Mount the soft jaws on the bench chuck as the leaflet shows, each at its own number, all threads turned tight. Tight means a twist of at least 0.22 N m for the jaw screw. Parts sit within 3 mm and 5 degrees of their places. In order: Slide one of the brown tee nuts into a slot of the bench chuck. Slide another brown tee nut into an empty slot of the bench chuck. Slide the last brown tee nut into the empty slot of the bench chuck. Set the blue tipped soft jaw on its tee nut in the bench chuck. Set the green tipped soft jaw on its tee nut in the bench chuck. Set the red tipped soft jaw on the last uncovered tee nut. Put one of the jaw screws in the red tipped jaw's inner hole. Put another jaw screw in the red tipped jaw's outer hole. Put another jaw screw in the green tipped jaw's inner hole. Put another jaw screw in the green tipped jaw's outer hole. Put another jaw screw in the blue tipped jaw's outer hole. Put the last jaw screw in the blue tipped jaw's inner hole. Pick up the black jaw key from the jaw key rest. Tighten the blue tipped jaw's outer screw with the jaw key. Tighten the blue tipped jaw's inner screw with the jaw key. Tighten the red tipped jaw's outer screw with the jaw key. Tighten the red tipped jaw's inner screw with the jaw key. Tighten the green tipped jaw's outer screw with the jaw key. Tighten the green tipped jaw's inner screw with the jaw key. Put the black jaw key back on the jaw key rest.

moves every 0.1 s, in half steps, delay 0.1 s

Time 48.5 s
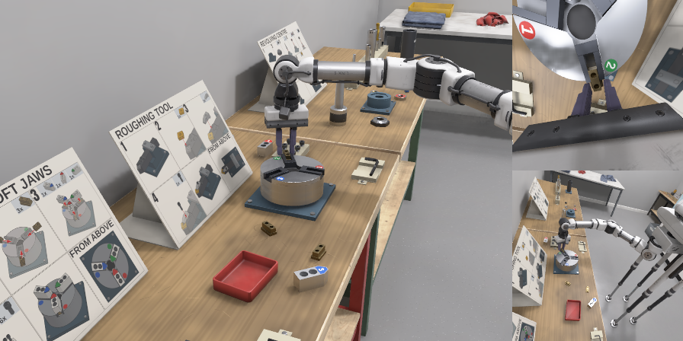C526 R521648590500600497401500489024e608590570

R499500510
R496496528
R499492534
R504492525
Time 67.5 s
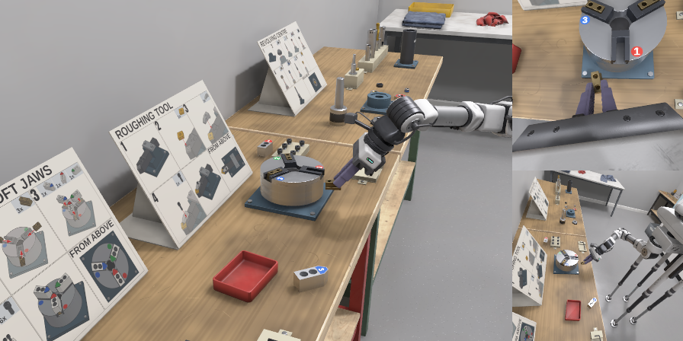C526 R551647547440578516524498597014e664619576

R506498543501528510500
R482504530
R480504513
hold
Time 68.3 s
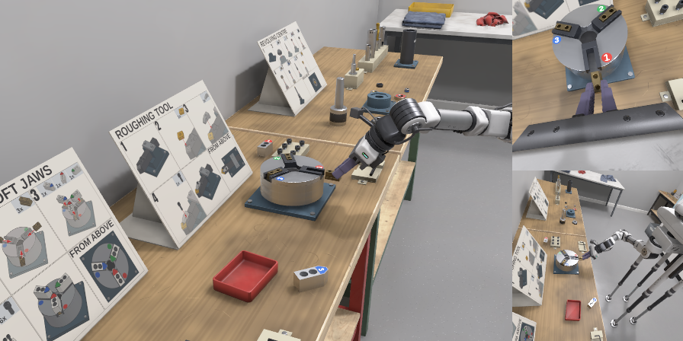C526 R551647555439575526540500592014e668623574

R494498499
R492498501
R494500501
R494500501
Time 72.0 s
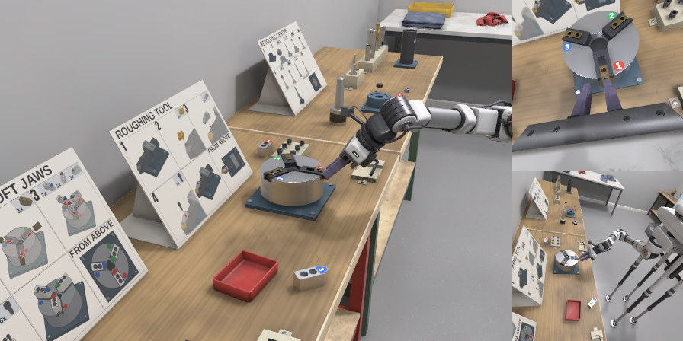C526 R544645553439575526540500592024e660622575

R476500511
R483500508
R489500505
R494500501
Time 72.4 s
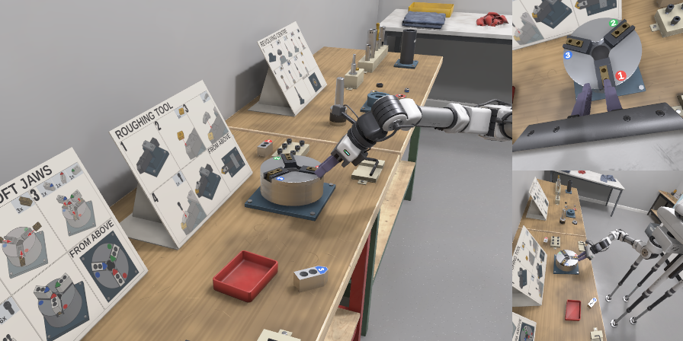C526 R540645555439575526540500592024e656621576

hold
hold
R504480486500492498505
R507462467500482498520
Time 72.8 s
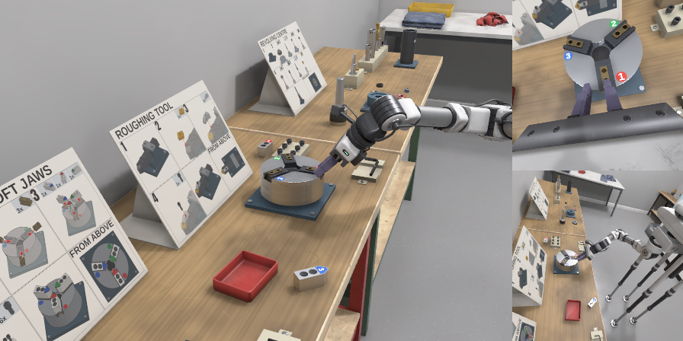C526 R539645555439575526539500592024e655621576

R499468437500474500500
R485486411498470500500
R475504391498468500500
R475516381500468500500
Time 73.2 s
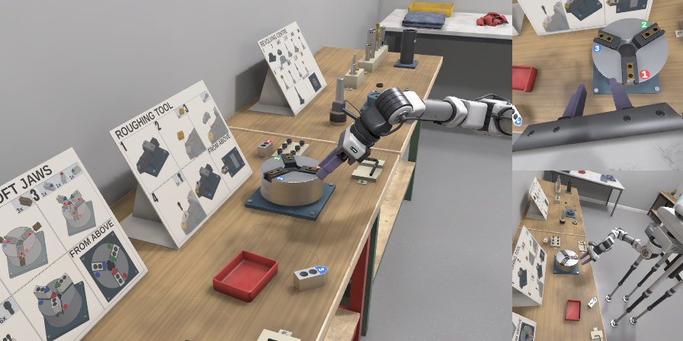C526 R538639539436576513521501598044e652618577

R477522377500468502500
R479522378500468502500
R481524378500468502500
R486524377499468504500
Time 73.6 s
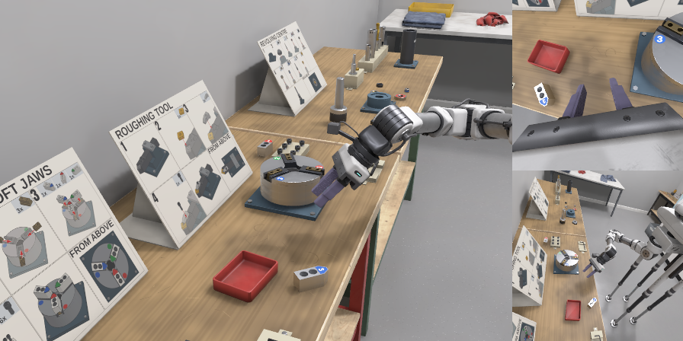C526 R533644513434575498497500600044e638620575

R490526375499468506500
R489526377499468506500
R491526383499472506500
R491528396499476506500
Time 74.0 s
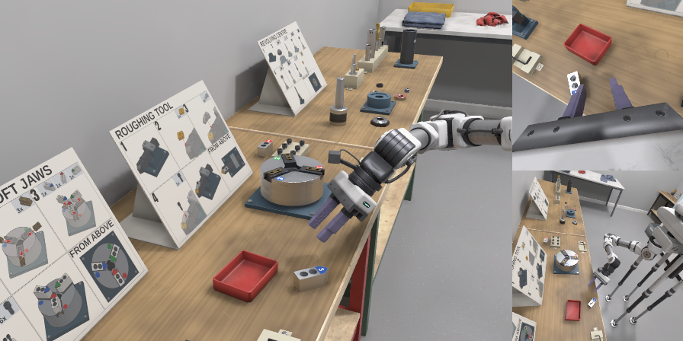C526 R530649487434573482474500596044e622625570

R486534427497486504500
R481538461498494502500
R488526484
hold
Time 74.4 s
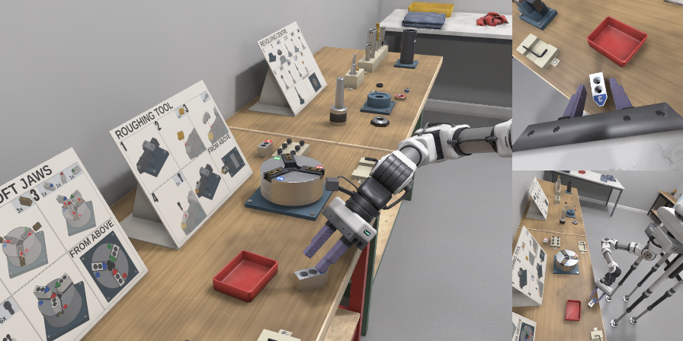C526 R527657473434571475465500594044e613630564

R500500500
R500500502
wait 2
R496514499
R494528497500500500496
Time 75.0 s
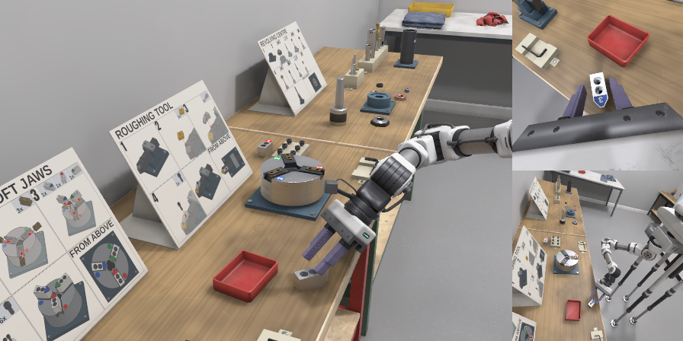C526 R527657473434571475465500594044e612631564

R492534497
R492530499
R496518499e500502500
R500506500
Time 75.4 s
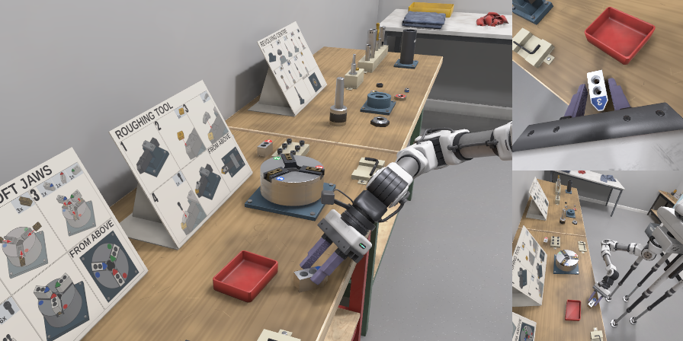C526 R525663473434571475465500594040e613634562

hold
R500500500500500500460
hold
hold
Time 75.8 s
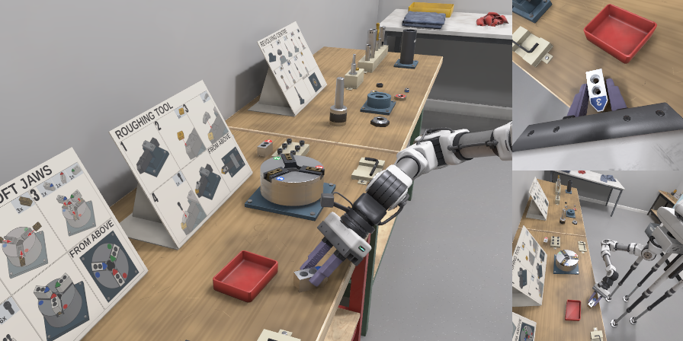C526 R525664473434571475465500594028e613634562

hold
R500498500
R500486500
R500474500
R500470500
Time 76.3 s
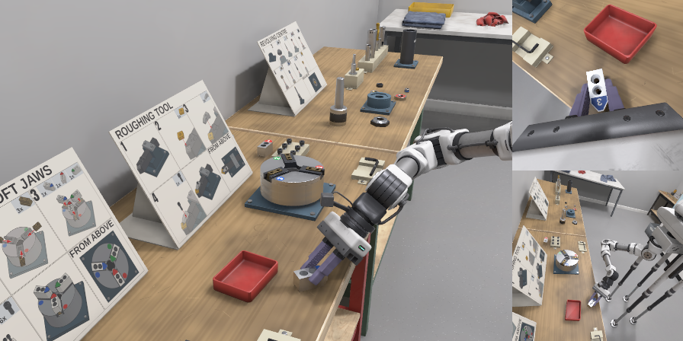C526 R525663473434571475465500594028e613633563

R500472498
R500482500
hold
hold
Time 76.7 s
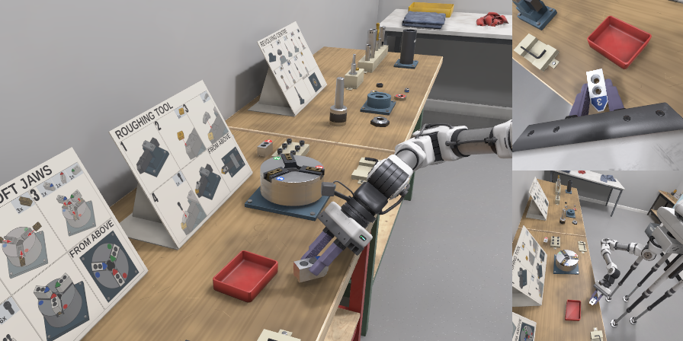C526 R525658473434571475465500594028e611631563

hold
R496488528500498500500
R494474558500494500500
R490464583500492500500
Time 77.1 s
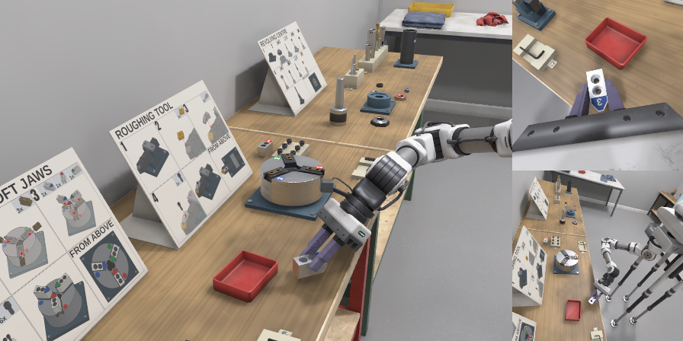C526 R525656476434571474464500593028e612630564

R488460595500490500500
R487460603500490500500
R487464605500490500500
R487464605500490500500
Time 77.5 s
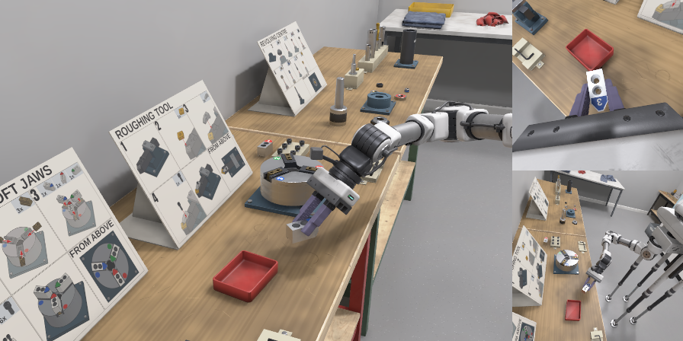C526 R523648497436571470457500590028e625620573

R487464605502490500500
R489464605502492500500
R489466605500492500500
R487470605500490500500
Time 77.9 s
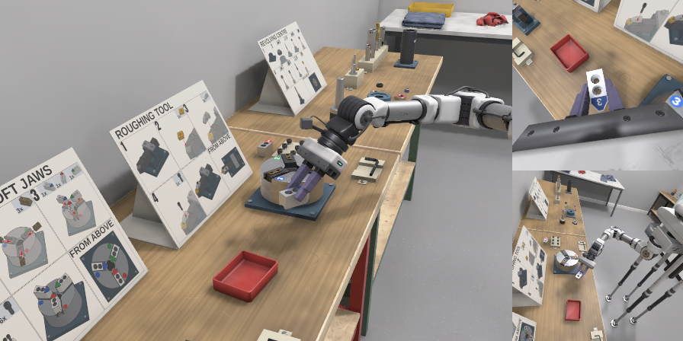C526 R520641520439571466451500587028e636612577

R487474605500490502500
R487482607500490502500
R488492609500490500500
R487498601500490500500
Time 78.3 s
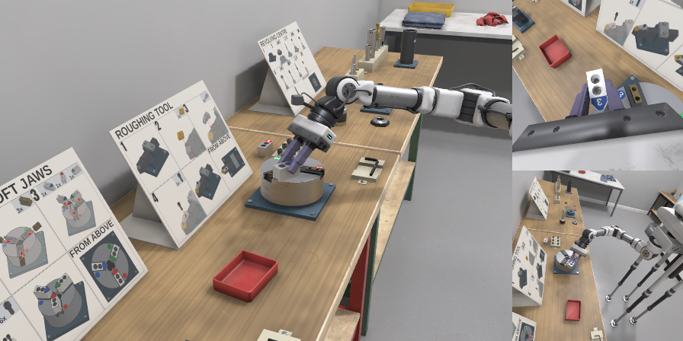C526 R517636543441571461445500583028e640611578

R489502589502492500500
R493512560502496500500
R495520532
R499516510
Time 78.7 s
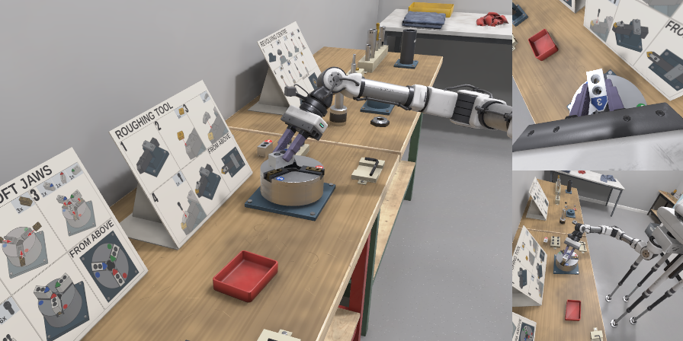C526 R515638559443571458441500580028e637612577

R500506502
hold
hold
R489502490
R478502483
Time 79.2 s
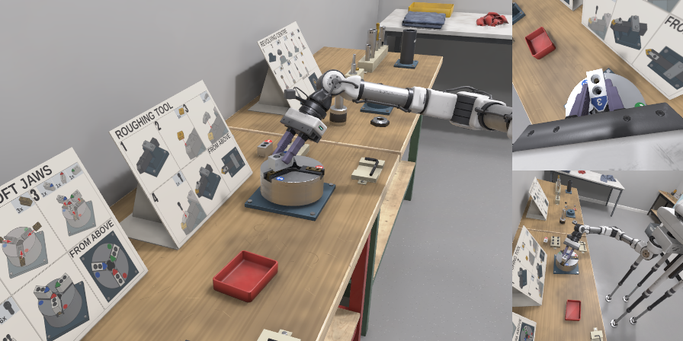C526 R515639560443571458441500581028e637613577

R484504488
R495504495
R500506500
R500506500
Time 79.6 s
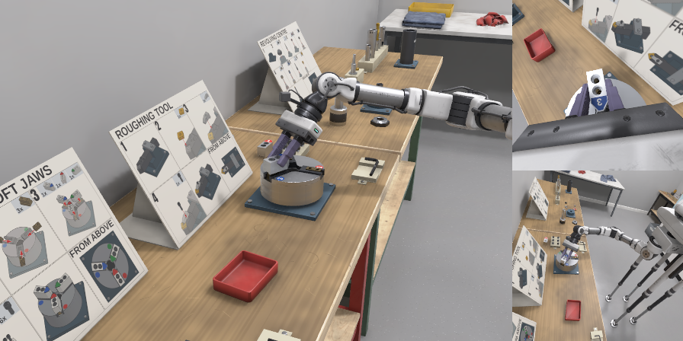C526 R512640558443571458441500581028e634613577

R500506500
R500506500
hold
R500502500
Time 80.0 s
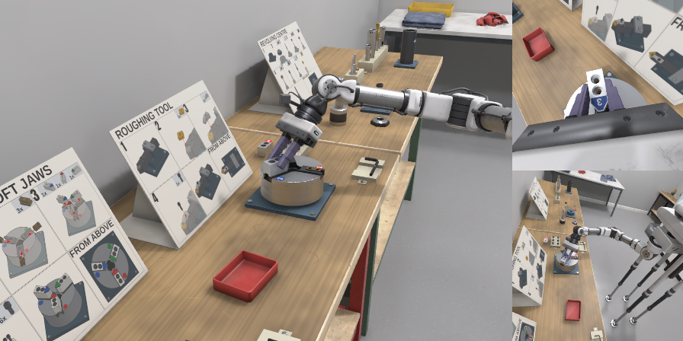C526 R512641557443571458441500581028e634614577

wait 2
R500504500500498500511
hold
R500504500500500500500
hold
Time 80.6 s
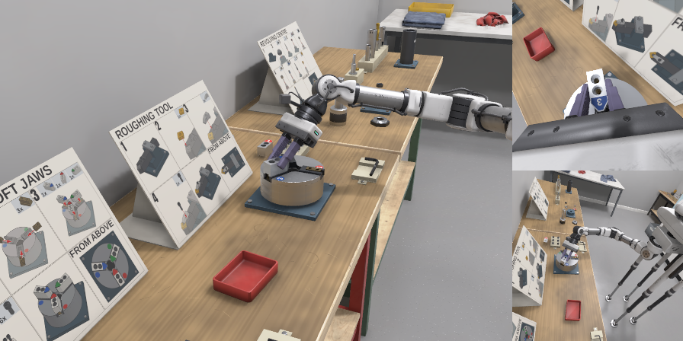C526 R512641557443571458440500580028e634614576

hold
hold
R504488503
R509468509
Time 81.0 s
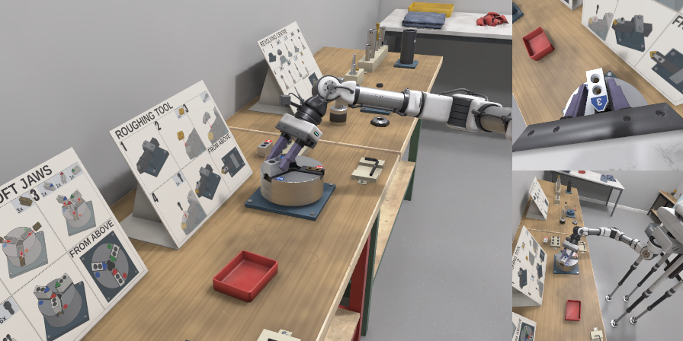C526 R512642557443571458440500580039e634615576

R517454523
R525456540
R525466548
R521476550
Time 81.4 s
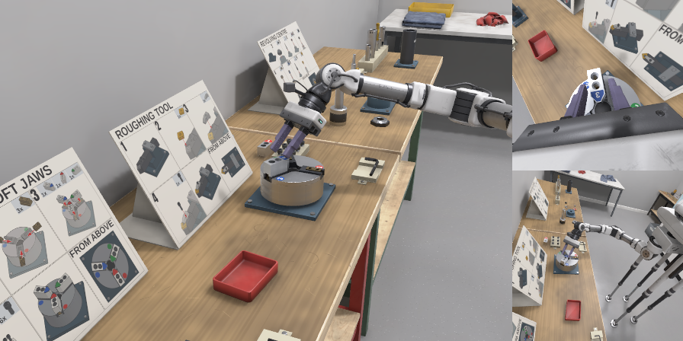C526 R516634562443571458440500580039e637611578

R515486535
hold
R502500502
hold
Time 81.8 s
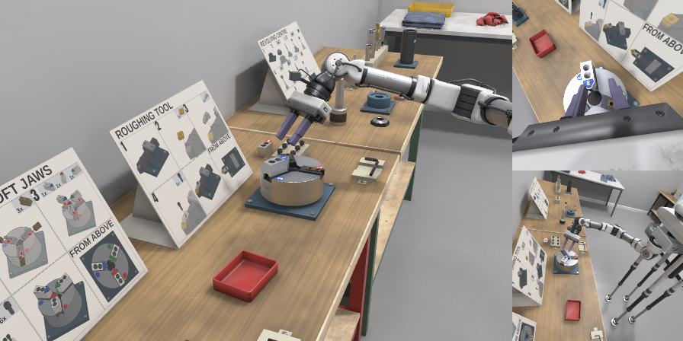C526 R519630570443571458440500580039e639609578

hold
B502498500
B508493500
B518486500
B527479499
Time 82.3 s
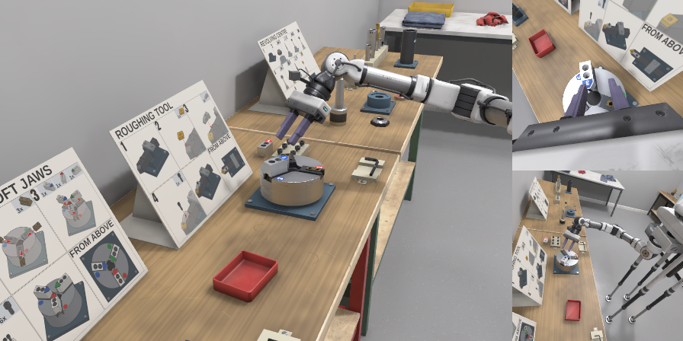C526 R518630571443571458440500580039e638609580

B535472499
B541467499
B546464500
B549461500
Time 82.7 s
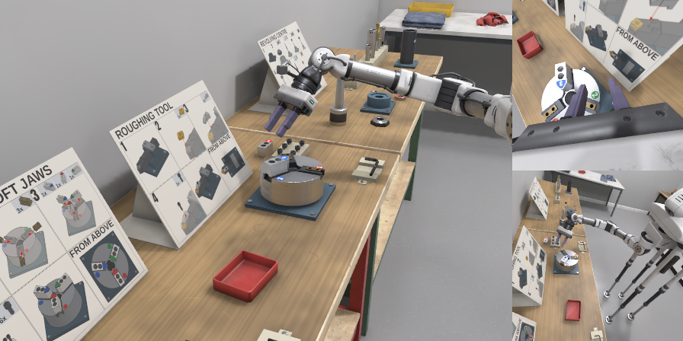C526 R510630587443571458441500580039e630609596

B550460499
B549460499
B547463499
B543466499
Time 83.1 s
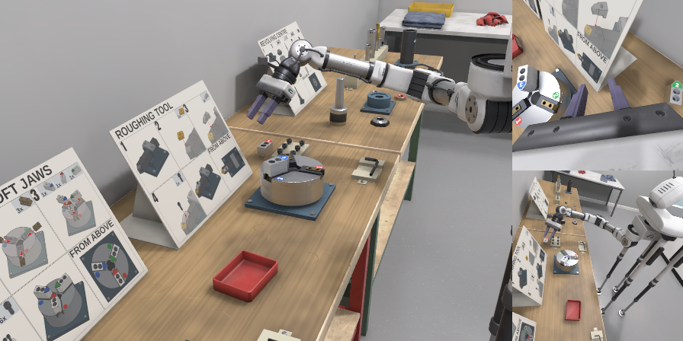C526 R498631612443571458441500581039e618609620

B537471499
B529476500
B521483500
B512490500
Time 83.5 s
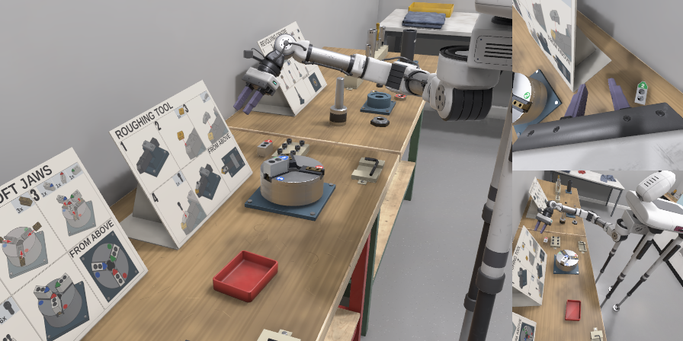C526 R489631632443571458441500581039e609609639

hold
hold
hold
hold
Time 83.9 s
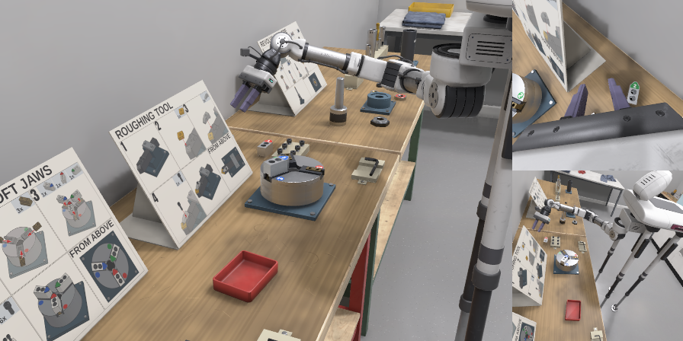C526 R487631635443571458441500581039e607609643

hold
hold
hold
R497506504488520484500
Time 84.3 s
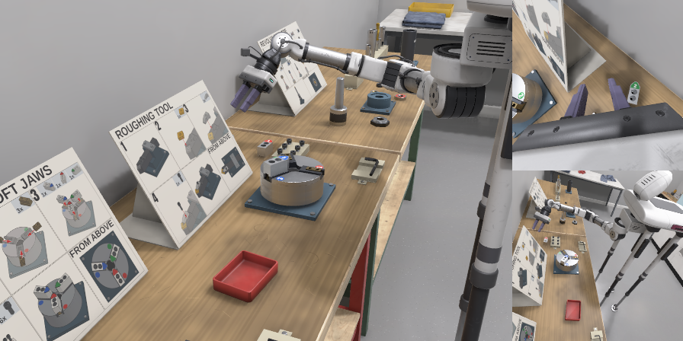C526 R487631635443571458441500581039e607609643

R495510507476540468500
R494514511468560455500
R494518513463574446500
R492518515461582446500
